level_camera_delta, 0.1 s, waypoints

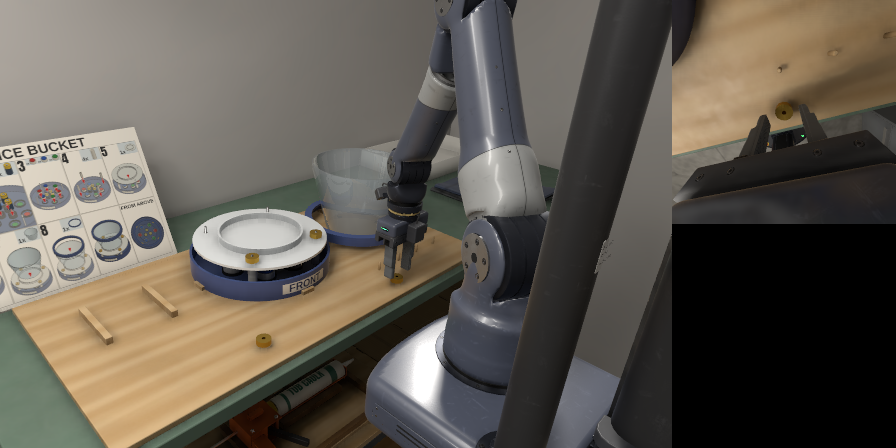R 153 536 944, 0 100 0, 71 0 70, 44. Base. Camera 583, 2 42 91, 100 -4 0

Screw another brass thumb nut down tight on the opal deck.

R500519500500499500500 B501499500
